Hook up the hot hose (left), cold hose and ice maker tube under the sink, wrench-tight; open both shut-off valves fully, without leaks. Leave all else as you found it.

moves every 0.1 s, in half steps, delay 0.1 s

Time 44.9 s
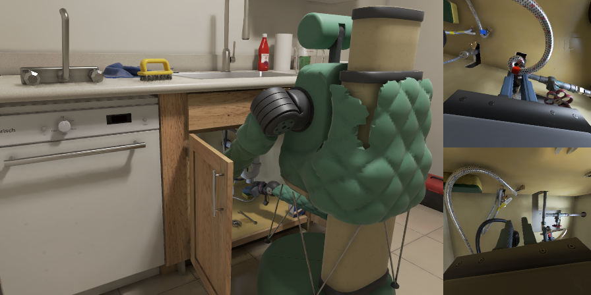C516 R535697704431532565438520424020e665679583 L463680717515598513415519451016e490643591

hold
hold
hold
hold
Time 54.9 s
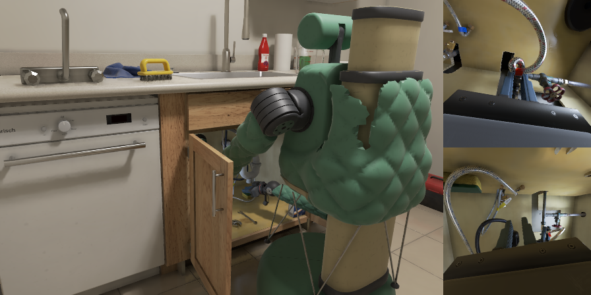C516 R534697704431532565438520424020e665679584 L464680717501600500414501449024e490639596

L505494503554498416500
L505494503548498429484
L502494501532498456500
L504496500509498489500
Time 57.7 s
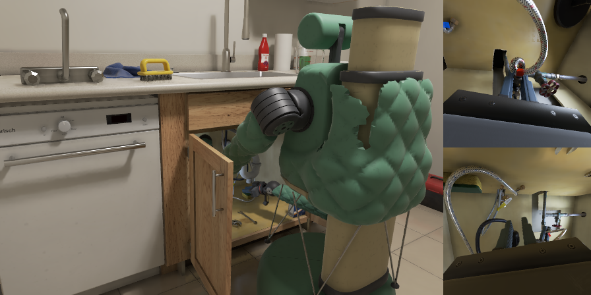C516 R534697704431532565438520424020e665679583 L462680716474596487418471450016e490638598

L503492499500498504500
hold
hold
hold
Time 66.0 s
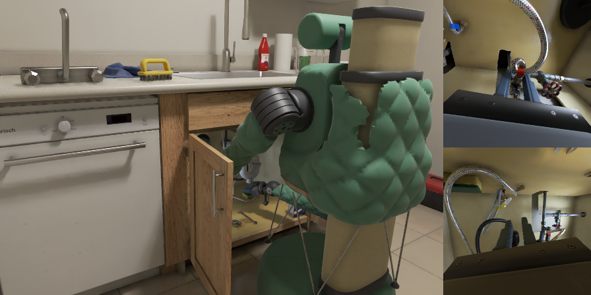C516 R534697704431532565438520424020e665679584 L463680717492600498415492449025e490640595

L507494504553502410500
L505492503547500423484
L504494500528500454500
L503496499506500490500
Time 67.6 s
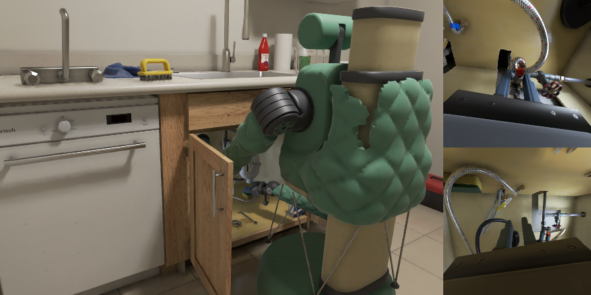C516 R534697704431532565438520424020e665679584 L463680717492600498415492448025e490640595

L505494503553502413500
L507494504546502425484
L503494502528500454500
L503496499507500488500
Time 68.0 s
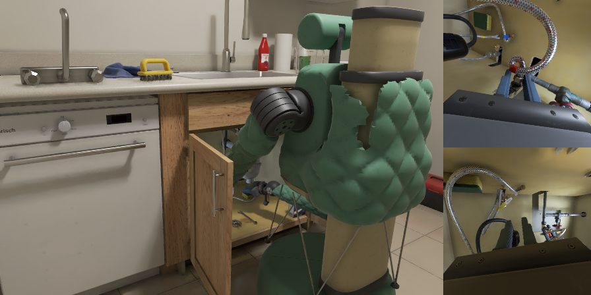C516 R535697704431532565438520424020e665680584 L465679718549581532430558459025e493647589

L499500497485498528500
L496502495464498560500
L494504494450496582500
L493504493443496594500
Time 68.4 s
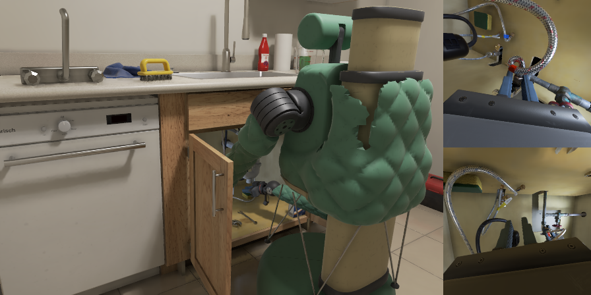C516 R535697704431532565438520424020e665680584 L464679718538589526423546456019e492646589

L494504494447496587500
L494504494455496573500
L496502495473496544500
hold
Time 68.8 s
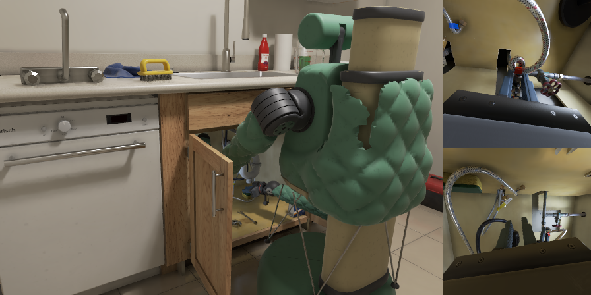C516 R535697704431532565438520424020e665680584 L463679717478597490416476450018e489637598

L498504496498496503500
hold
hold
hold
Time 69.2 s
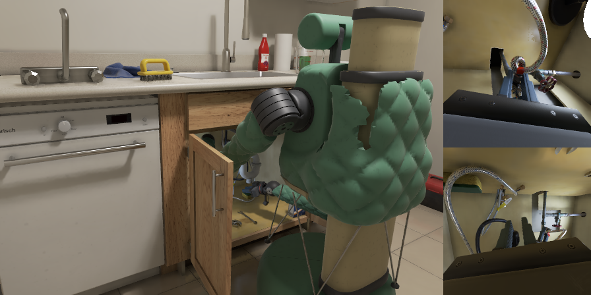C516 R534697704431532565438520424020e665680584 L463679717471595486419468451018e489636600

hold
hold
hold
hold
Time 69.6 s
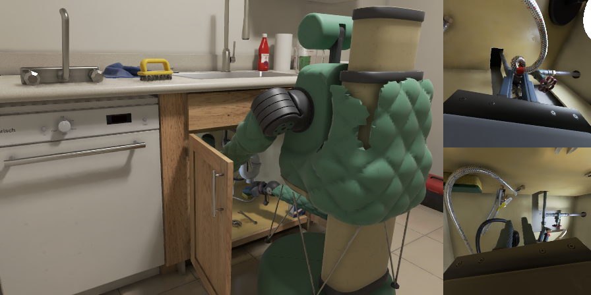C516 R535697704431532565438520424020e665680584 L463679717471595486419468451018e489636600

hold
hold
hold
hold
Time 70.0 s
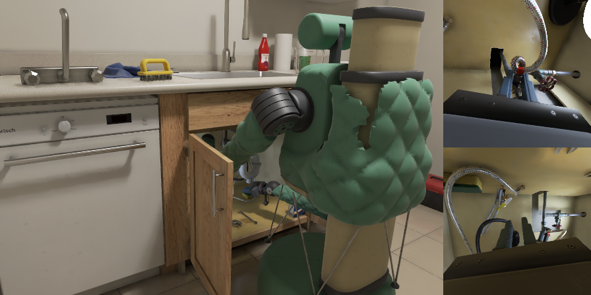C516 R535697704431532565438520424020e665680584 L463679717471595486419468451018e489636600

hold
hold
hold
hold
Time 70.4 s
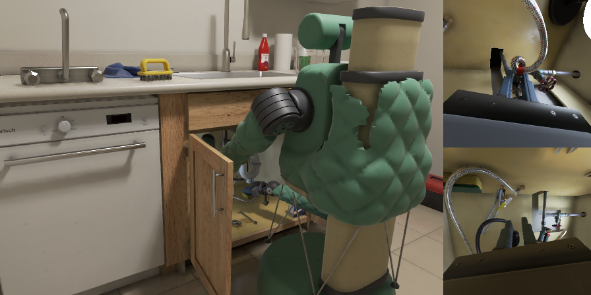C516 R535697704431532565438520424020e665680584 L463679717471595486419468451018e489636600

hold
hold
hold
hold
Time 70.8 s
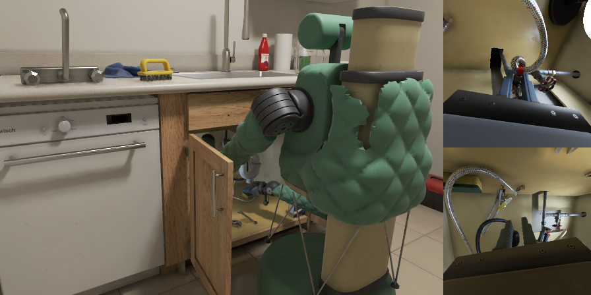C516 R535697704431532565438520424020e665680584 L463679717471595486419468451018e489636600

hold
hold
hold
hold
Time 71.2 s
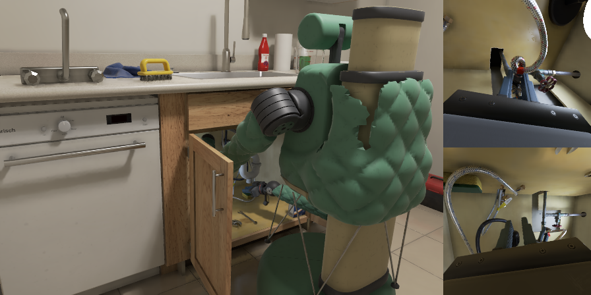C516 R535697704431532565438520424020e665680584 L463679717471595486419468451018e489636600

hold
hold
hold
hold
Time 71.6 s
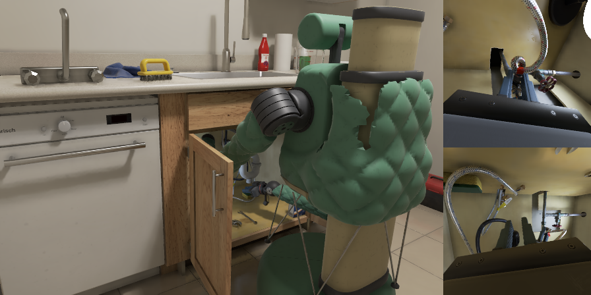C516 R535697704431532565438520424020e665680584 L463679717471595486419468451018e489636600

hold
hold
hold
hold
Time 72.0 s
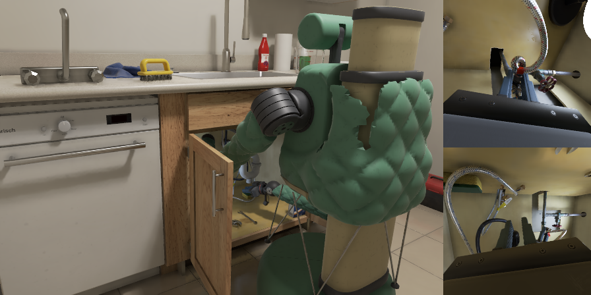C516 R535697704431532565438520424020e665680584 L463679717471595486419468451018e489636600

hold
hold
hold
hold
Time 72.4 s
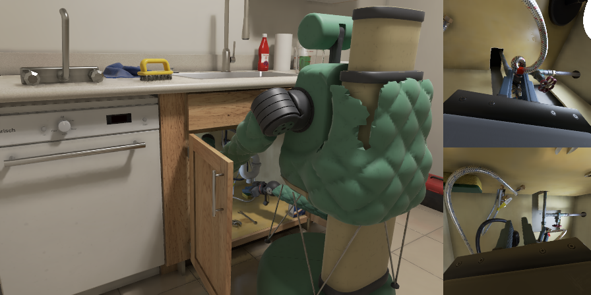C516 R535697704431532565438520424020e665680584 L463679717471595486419468451018e489636600

hold
hold
hold
hold
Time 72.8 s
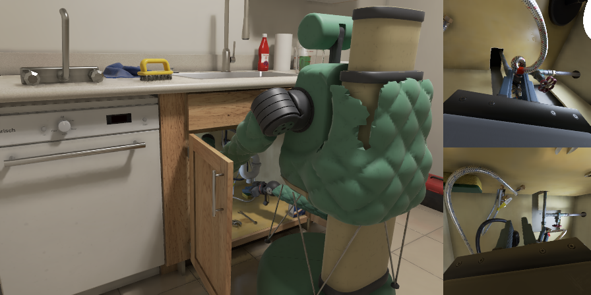C516 R535697704431532565438520424020e665680584 L463679717471595486419468451018e489636600

hold
hold
hold
hold
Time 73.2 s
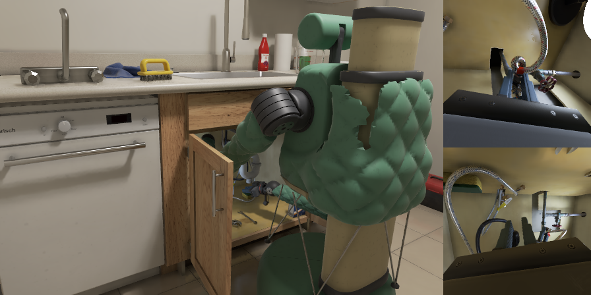C516 R535697704431532565438520424020e665680584 L463679717471595486419468451018e489636600

hold
hold
hold
hold
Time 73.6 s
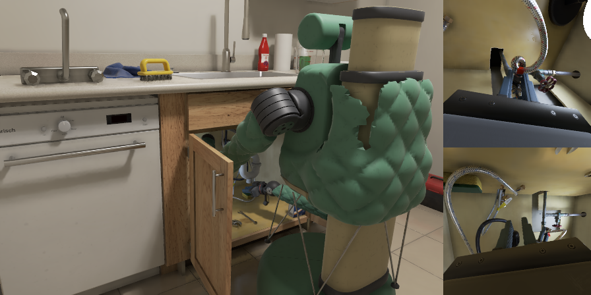C516 R535697704431532565438520424020e665680584 L463679717471595486419468451018e489636600

hold
hold
hold
hold
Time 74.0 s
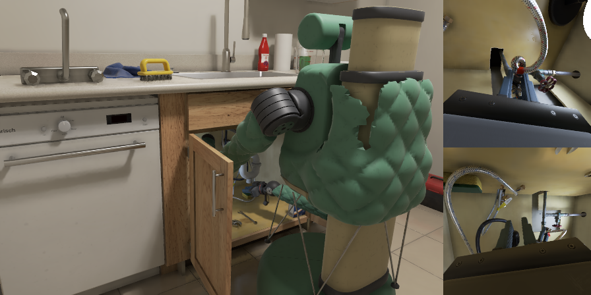C516 R535697704431532565438520424020e665680584 L463679717471595486419468451018e489636600

hold
hold
hold
hold
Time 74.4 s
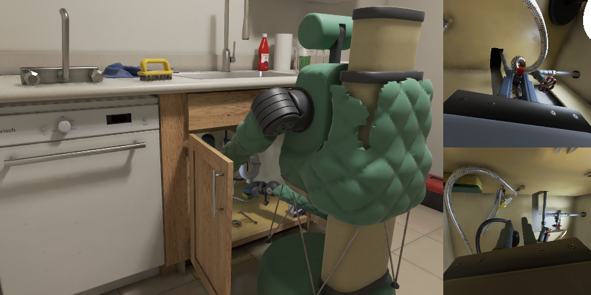C516 R535697704431532565438520424020e665680584 L463679717471595486419468451018e489636600

hold
hold
hold
hold
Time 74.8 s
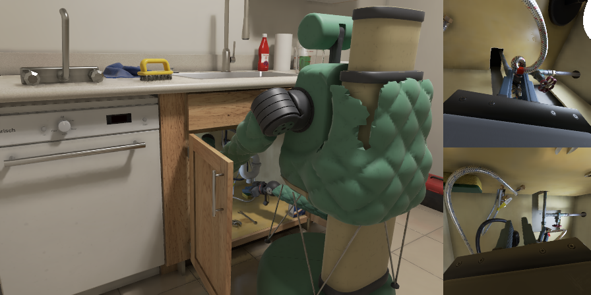C516 R535697704431532565438520424020e665680584 L463679717471595486419468451018e489636600

hold
hold
hold
hold
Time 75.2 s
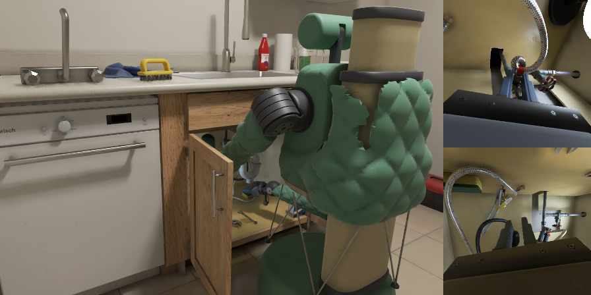C516 R535697704431532565438520424020e665680584 L463679717471595486419468451018e489636600

hold
hold
hold
hold
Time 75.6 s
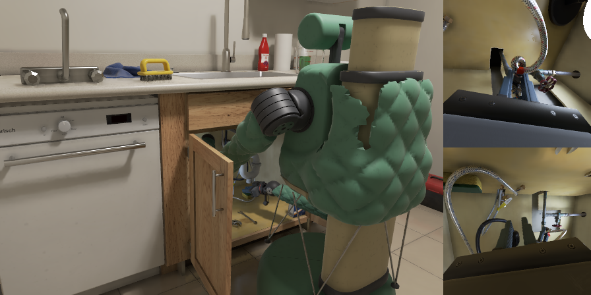C516 R535697704431532565438520424020e665680584 L463679717471595486419468451018e489636600

hold
hold
hold
hold
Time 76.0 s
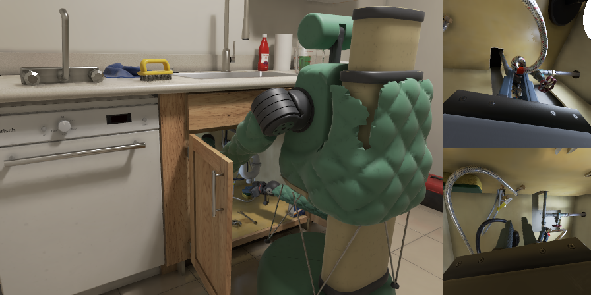C516 R535697704431532565438520424020e665680584 L463679717471595486419468451018e489636600

hold
hold
hold
hold
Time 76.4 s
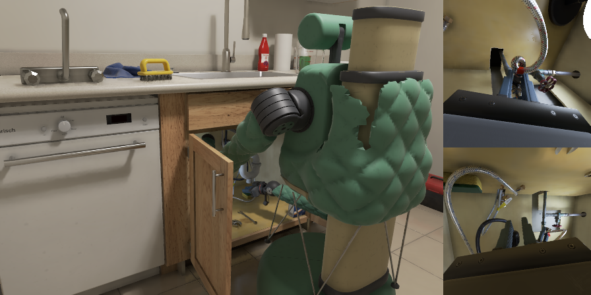C516 R535697704431532565438520424020e665680584 L463679717471595486419468451018e489636600

hold
hold
hold
hold
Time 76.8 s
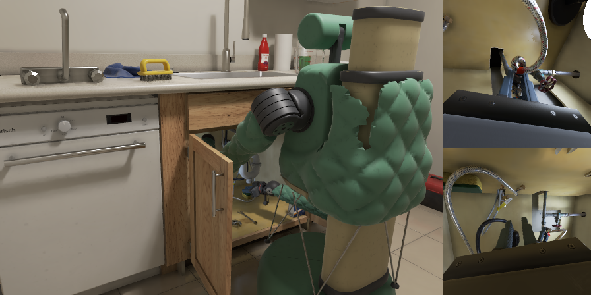C516 R535697704431532565438520424020e665680584 L463679717471595486419468451018e489636600

hold
hold
hold
hold
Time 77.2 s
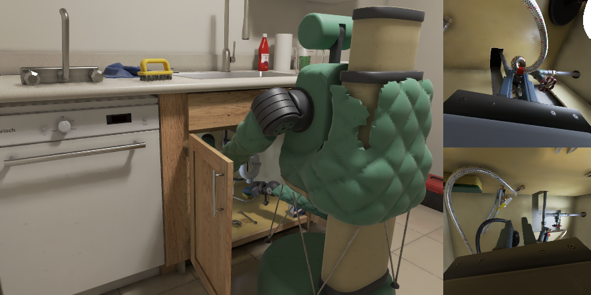C516 R535697704431532565438520424020e665680584 L463679717471595486419468451018e489636600

hold
hold
hold
hold
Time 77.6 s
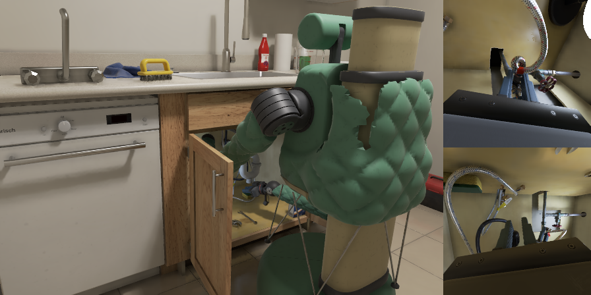C516 R535697704431532565438520424020e665680584 L463679717471595486419468451018e489636600

L499504497500496500510
L499504497503496495506
L501504498515498476500
L502498501528500454500
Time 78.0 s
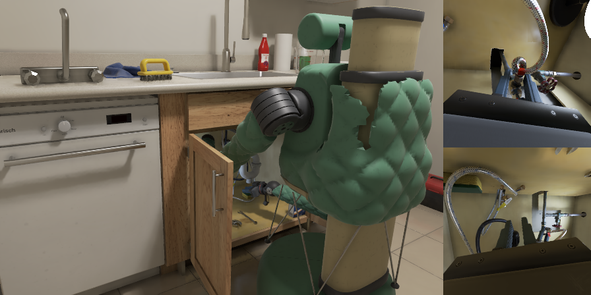C516 R535697704431532565438520424020e665680584 L463680717473595486419470450028e489636600

L503496502535502442500
L506496501534502444484
L504496500523500462500
hold
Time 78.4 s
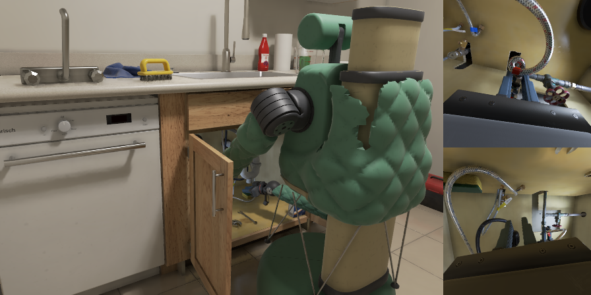C516 R535697704431532565438520424020e665680584 L463680718509599508415512449019e490642592

hold
hold
hold
hold
